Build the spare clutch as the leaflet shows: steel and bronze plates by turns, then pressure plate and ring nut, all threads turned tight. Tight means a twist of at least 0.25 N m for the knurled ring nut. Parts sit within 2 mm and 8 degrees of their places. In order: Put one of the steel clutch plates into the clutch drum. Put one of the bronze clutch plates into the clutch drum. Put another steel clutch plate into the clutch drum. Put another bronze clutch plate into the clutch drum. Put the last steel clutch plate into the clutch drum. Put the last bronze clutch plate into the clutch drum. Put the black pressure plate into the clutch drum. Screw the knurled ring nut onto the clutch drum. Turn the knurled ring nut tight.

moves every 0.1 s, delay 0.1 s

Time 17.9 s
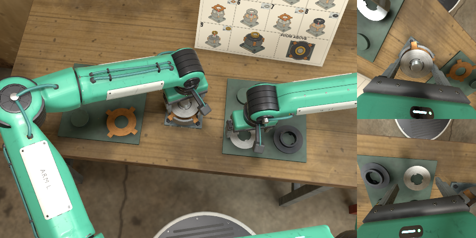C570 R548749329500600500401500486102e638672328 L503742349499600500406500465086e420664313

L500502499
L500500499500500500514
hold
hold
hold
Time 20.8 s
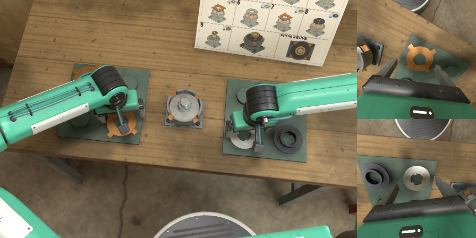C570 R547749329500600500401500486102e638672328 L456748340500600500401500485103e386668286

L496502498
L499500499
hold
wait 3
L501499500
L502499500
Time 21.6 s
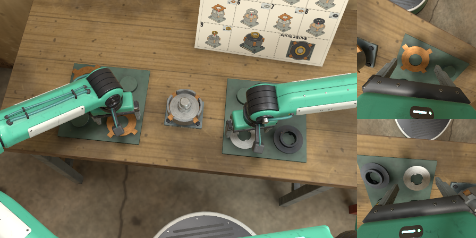C570 R548749329500600500401500486102e638672328 L454749340500600500401500486103e384669284

hold
hold
hold
L501507499
L503515500
L502518500
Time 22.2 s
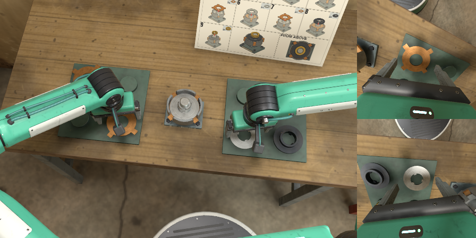C570 R548749329500600500401500485102e638672328 L455750340500600500401500486103e385669285

L501516500
L500511499
L500505499
hold
hold
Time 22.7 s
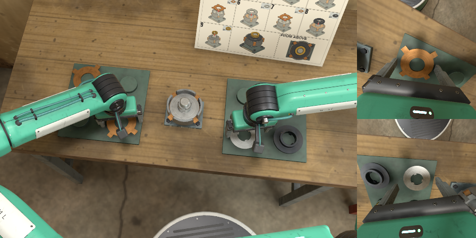C570 R548749329500600500401500485102e638672328 L455758340500600500401500486103e386673287

L500500499500500500478
hold
hold
hold
L501498499
L501491499
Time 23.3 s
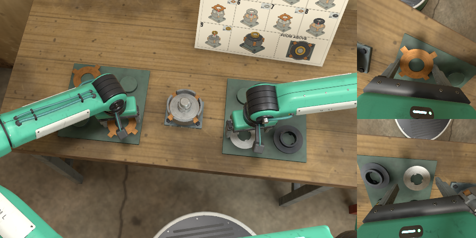C570 R548749329500600500401500486102e638672328 L455758340500600500401500486088e386673287

L503481499500501500490
L511466501500502500500e506482504
L521455503500503500500
L531453504500504500500
L536460505500505500500
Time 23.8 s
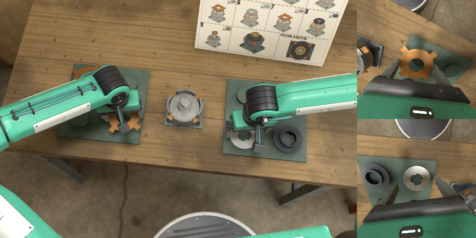C570 R547749329501600500401501486102e638672328 L460745341500600500401500489088e388667288

L539472505500505500500
L539484505500505500500e529489524
L539493505500505500500
L539497505501505500500
L539499505501505500500
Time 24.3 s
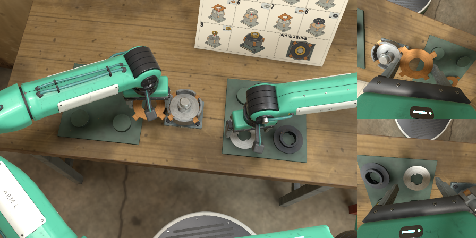C570 R548749329500600500401500486102e638672328 L478733344499600500400499497088e401660300

L538499505500505500500
L535500505500505500500e531501519
L530501504500505499500e527501515
L521504502500504499500
L512505501501503500500
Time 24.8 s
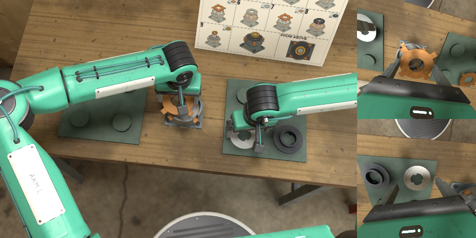C570 R548750329500600500401500485102e638672328 L499733348499600500400499507088e417660310

L505504500501502500500
hold
hold
L499499499
hold
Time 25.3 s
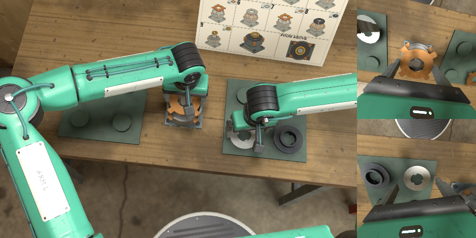C570 R548749329500600500401500485102e638672328 L503735349499600500401499510088e420661312

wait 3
L499498498
hold
hold
L499499499
hold
hold
R499507499 L500504499
R498515500 L500510500
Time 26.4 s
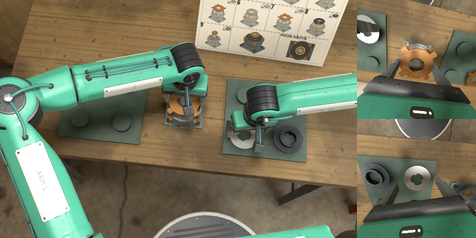C570 R548749329500600500401500486102e638672328 L502736349499600500401499510088e419661312

R499518500 L500512500
R500516499 L499510499
R500511498 L499507498
R499505499500500501476e497502501 L500505498
R499501499 L500504499
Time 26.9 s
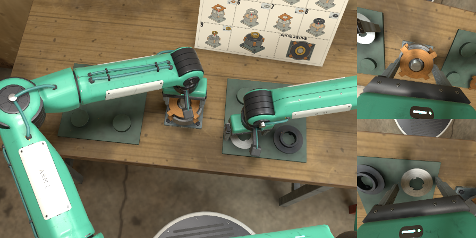C570 R547758329500600500401500485102e637677329 L502741349499600500401499510088e420665313

R500500499 L499503499
L499502499
L500501499500500500514
hold
L500499499
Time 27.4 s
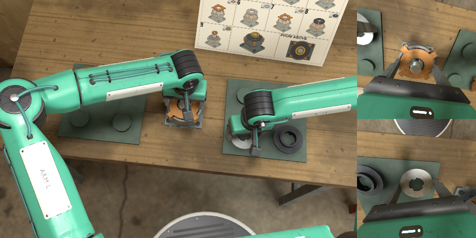C570 R547758329500600500401500485086e637676329 L502743349499600500401499510089e420666313

hold
hold
hold
R500491499 L500492499
R498481500501501500500 L500483499
R491466503501503500500 L499477499e499487497
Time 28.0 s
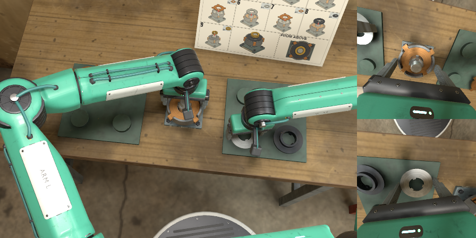C570 R547756329500600500401500486086e637676329 L502741349499600500401499510102e420665313

R483456506500505500500 L495478500
R475454510500506500500 L484486505500498500500
R470459512500506500500e473476510 L472495510500496500500
R468472513500506500500 L461501513500495500500
R468484513500506500500 L456503515500495500500
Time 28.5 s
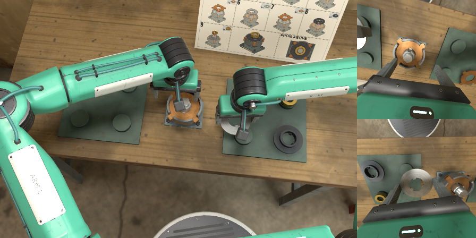C570 R536735334500600500400500495086e630665332 L494735352499600500400499507102e415661310

R469493512500507500500 L454506516500495500500e474506485
R469498512500507500500 L454509516500495500500e477506486
R469499513500507500500 L454510516500495500500e478508486
R469499513501506500500 L454510516500495500500e480511487
R470499513501506500500 L455510516501495500500e483509488
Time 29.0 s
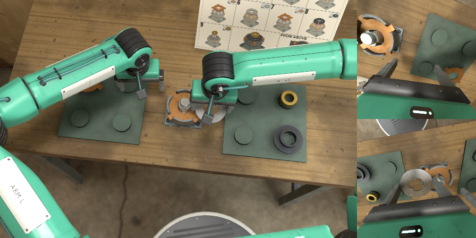C570 R519733341501600499400501508086e613662337 L469739360500600500400500497102e402664301

R470499512500507501500 L455510516501495501500e486507489
R473500511500507501500 L455510516500495501500
R477502510501506500500 L455509517500494500500
R484504507501506500500 L455509517501494500500
R491505503500505500500 L455509516501495501500e492508493
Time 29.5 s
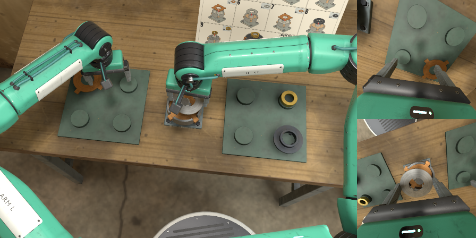C570 R504734347501600500402501520086e597663340 L444745369500600500401500487102e393669295

R497504500500503501500 L460509514500495501500e497506498
L467506512500495500500
R502500499 L479504507
L489501503501498501500
L496499501
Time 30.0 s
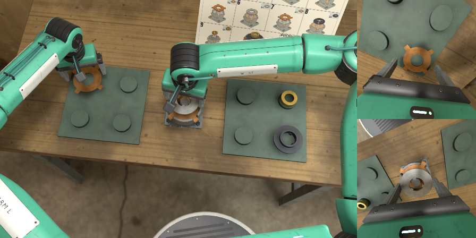C570 R502736348500600500403500524086e595664341 L426749375500600500402500480102e390673292

hold
hold
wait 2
R502498499 L502499499
L503499499
hold
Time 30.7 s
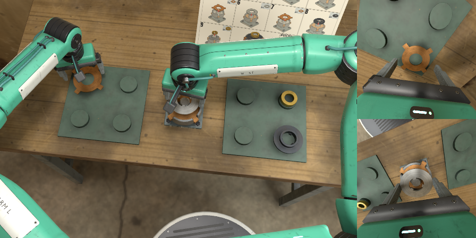C570 R502736348500600500403500524086e595664341 L426749375499600500402500479102e390673292

hold
hold
R501504499 L502507499
R501509499 L503515499
R502512499 L503518499
R502511499 L502515499
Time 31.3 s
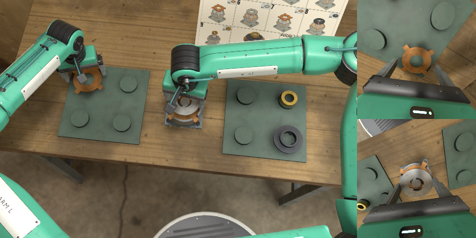C570 R503738348500600500403500524086e595666341 L426752375499600500402500479102e390674292

R501508499 L501510499
R501505499 L501504499500501500479
R501504499 L501501499
R501504499 L501500499500500500500
R501502499
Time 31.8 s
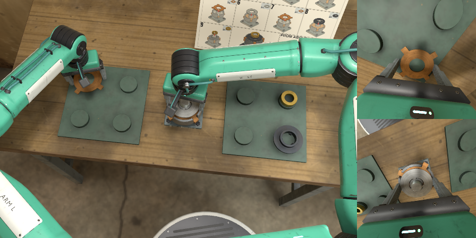C570 R503742348500600500403500524086e595668341 L427758375500600500402500480092e391677293

R501501499500500500514
hold
L501499499500500500490
hold
hold
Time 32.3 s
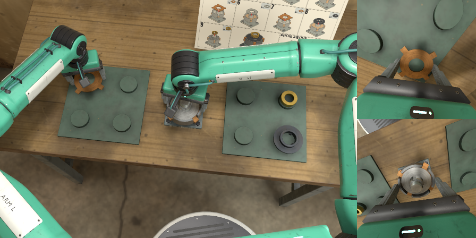C570 R503744348500600500403500524100e594669342 L427758375500600500402500480088e391677293

hold
R501491499 L501491499
R501483499 L501481499e501490500
R502478499 L502466499e500483498
R505478498500499500470 L505454497e500482498
R516485494500496500500 L518453493500502500500e502481499
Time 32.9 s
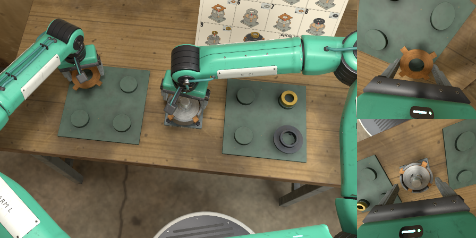C570 R503737348500600500403500523100e595666341 L427748375500600500402500480088e390673292

R529495491500492500500 L532459488500504500500e506481503
R540501488500491500500 L545471483500506500500e509487507
R546503486500491500500 L551483481500506500500e512491510
R547506484500491500500 L552493479499505500500e515493513
R547509484500490500500 L552497479499505500500
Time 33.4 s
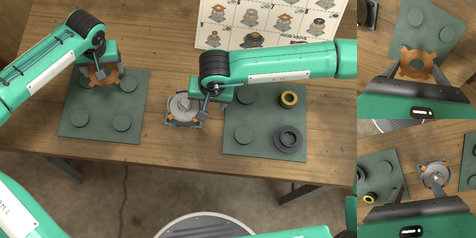C570 R521736343500600500400500509070e611664338 L447733368500600501401500488088e393664293

R547511484500490499500 L552498479500505500500
R548511484500491499500e544505481 L552499479500506500500
R547510485500491500500e544504478 L552499480500506500500
R547510484500491500500 L552498480500505499500
R547510484500491499500 L552498479500505499500e528496519
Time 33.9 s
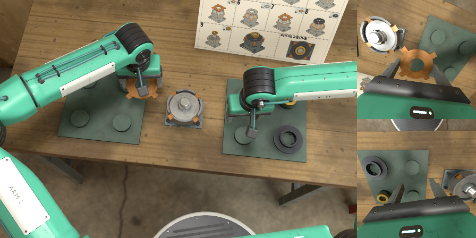C570 R546741336499600501400499491070e636667329 L475733359499600500400499498088e402662301

R547511484500491499500 L551499479500506500500e531496519
R547510485500491499500 L547500481500506500500e531498518
R546510485500490499500 L540502483500505499500e527501515
R541508486500491499500 L528503488500504499500
R534507487499492500500 L515505493500504500500
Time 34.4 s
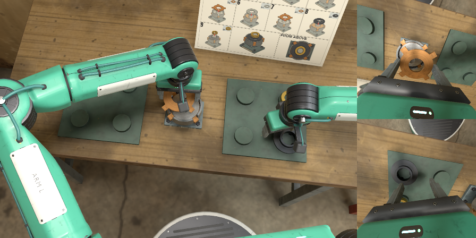C570 R569747329500600501403500476070e659671312 L498733350499600500400499507088e417660310

R522504492500494500500 L506504497
R511502495500496499500
hold
R500499499 L498499499
hold
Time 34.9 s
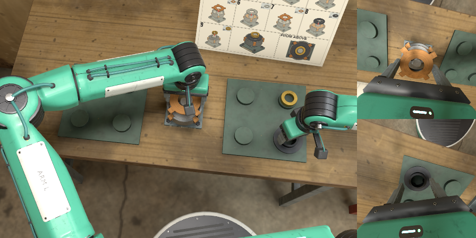C570 R580749326500600500406500466070e668674301 L503735349499600500401499510088e420661312

hold
hold
hold
R498499499 L498499499
R497499499 L497499499
hold
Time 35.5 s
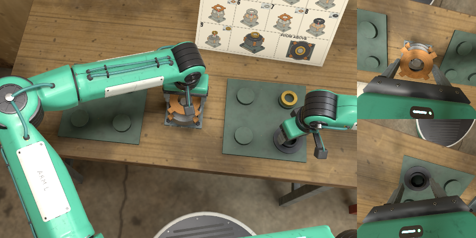C570 R580749326500600500406500466070e668674301 L503736349499600500401499510088e420661312

hold
hold
R498503500 L500504498500501500500
R496507500 L499509498
R497511500 L499511499
R499513500 L499510499
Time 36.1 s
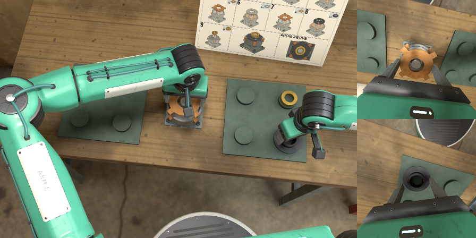C570 R579751326500600500406500466070e667675303 L502738349499600500401499511088e420662313

R499510499 L499508498
R499505499500500500474 L499505498
R499502498 L499504499
L499504499
hold
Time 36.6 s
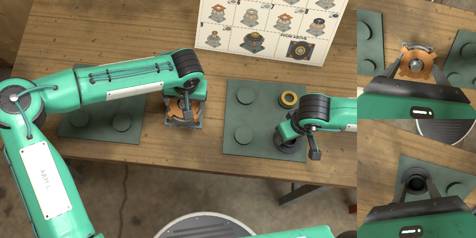C570 R579756326500600500406500467053e666677304 L502742349499600500401499511088e420665313

L500501499500500499514
hold
hold
hold
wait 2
R499495499e500495501 L499490499
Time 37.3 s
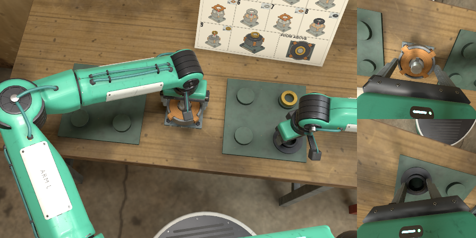C570 R579756326500600500406500466053e666677304 L502743349500600500401500511102e420666313

R496488500500501500500 L499481499
R486478503500504500500 L498475498
R475472506500507500500 L494475498e496486495
R463468510500509500500 L481484497
R456467513501511500500e464481535 L466494496
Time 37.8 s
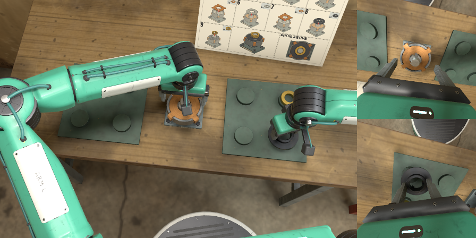C570 R572747328500600499404500474053e663673308 L501733348500600500401500511102e418661311

R452469514501511500500e459480535 L453499494
R452471514500510500500e458482532 L447499493
R453476513500510501500e456487529 L445499492
R454482513500511501500e457488526 L445499492
R455489513500511500500e456490524 L445500492
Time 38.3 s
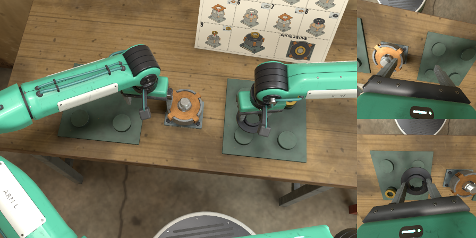C570 R547733335500600500400500493053e641663325 L475733345500600500401500511102e399661299

R454493513500510500500 L445500492
R453496513501510501500 L445499493e469505465
R454498513501511501500 L446499493e472505465
R455499513500511500500 L451499493e477505468
R456499513500510500500 L459499494500500501500
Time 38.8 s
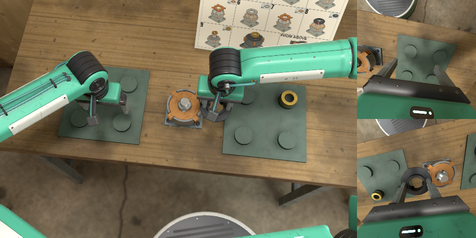C570 R524730342500600500401500511053e616660336 L448733341501600500401501511102e381663278

R460500513501510501500 L474498496
R465502511501511501500 L487499498
R477504507500510501500 L496499499
R488505504500508501500
R496503501
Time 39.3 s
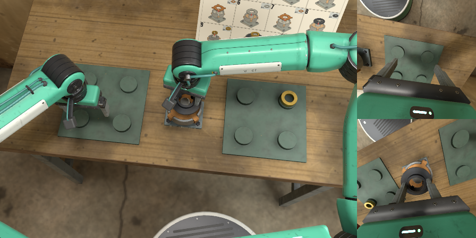C570 R503732347500600500405501532053e596661340 L435733339500600500401500511102e375665269

R500501500501502500500
hold
R501498499500500500500
R501498499
hold
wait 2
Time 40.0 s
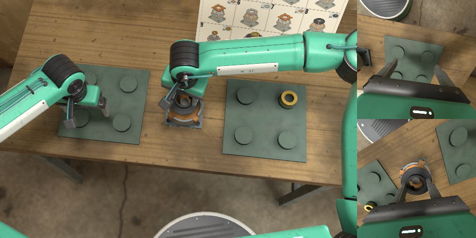C570 R502733348500600500406500534053e594662341 L435733339500600500401500511102e375665269

R502498499 L502498499
R503498499 L503498499
R503498499
L502499499
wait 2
R501503500
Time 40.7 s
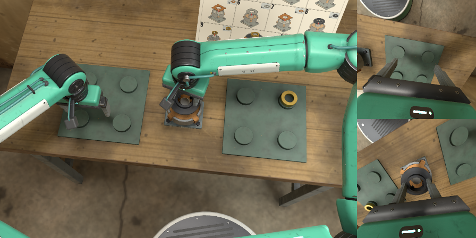C570 R503733348500600500406500534053e595662340 L436733339500600500401500511102e376665270

R501508500500501500500
R502511500
R502511499
R501508498
R501505499
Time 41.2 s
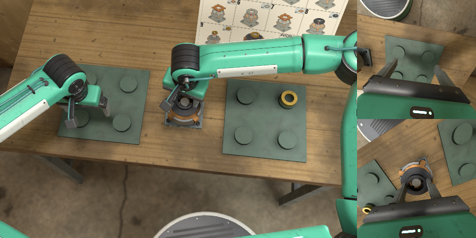C570 R503738348500600500406500535053e595665341 L436733339500600500401500511102e376665270

R501505499
R501506499
R501505499
R501503499
R501501499
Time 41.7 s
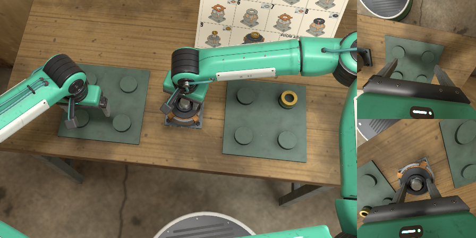C570 R503742348500600500406500535053e594667341 L436733339500600500401500511102e376665270

R501501499500500500517
hold
hold
hold
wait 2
R501492499e500493499
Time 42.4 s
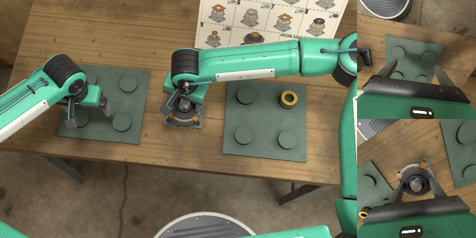C570 R503743348500600500406500535070e594667341 L436733339500600500401500511102e376665270

R501484499
R502479499
R505480499500498500497
R517487501500494500500
R530496502500490500500
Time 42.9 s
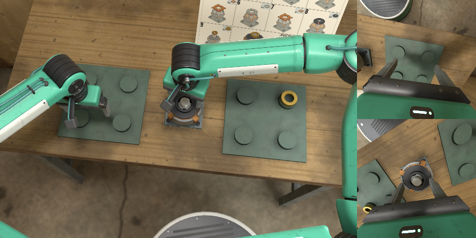C570 R503736348500600500406500534067e595663341 L435733339500600500401500511102e376665270

R542501503500488500500
R548503504500487500500
R551506504500487500500
R550509504500487500500e543507487
R549511504500487500500e541506485
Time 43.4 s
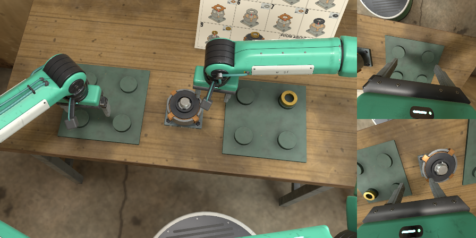C570 R525736351500600500401500513067e616664337 L436733339500600500401500511102e376665270

R550511504500487500500e540507483
R551511504500487500500e539508481
R550510504500487499500
R550510504500487499500
R550510504500488500500
